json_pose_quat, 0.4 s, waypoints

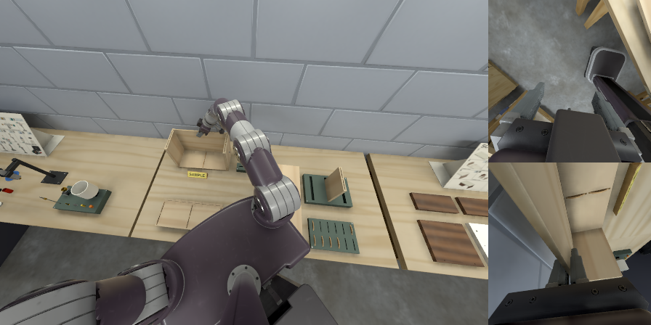R 668 -173 975, 37 45 -82, -77 63 0, 10. L 104 463 1079, 0 0 -100, 1 -100 0, 94. Base. Head -34 60. Camera -5 -36 1734, 41 -28 -87, -57 -82 0
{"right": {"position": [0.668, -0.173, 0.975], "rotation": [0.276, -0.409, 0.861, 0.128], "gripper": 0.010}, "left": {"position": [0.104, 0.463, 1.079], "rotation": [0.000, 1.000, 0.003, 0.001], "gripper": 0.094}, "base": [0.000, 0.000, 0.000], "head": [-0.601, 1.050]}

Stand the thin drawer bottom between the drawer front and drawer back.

{"right": {"position": [0.667, -0.173, 0.961], "rotation": [0.273, -0.408, 0.862, 0.125], "gripper": 0.000}, "left": {"position": [0.103, 0.463, 1.079]}}
